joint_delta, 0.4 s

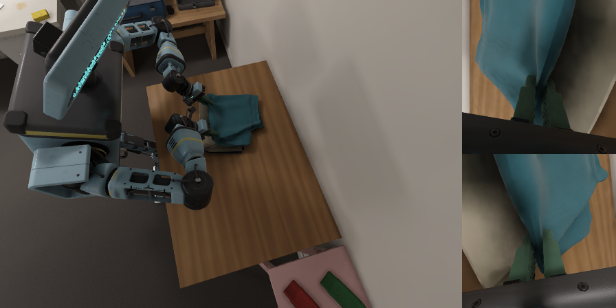R joints 110 19 -111 124 29 -87 26, 457 -33 855, 68 7 -73, 73 -4 68, 11. L joints 81 46 -83 135 17 -82 -6, 456 134 857, 68 -15 -72, -72 2 -69, 10. Torso joints 411. Base. Camera 466 -478 1763, 6 34 -94, 99 -15 0

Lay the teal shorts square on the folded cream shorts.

R484490485524478469525495 L471501481526447481518496 B500500500
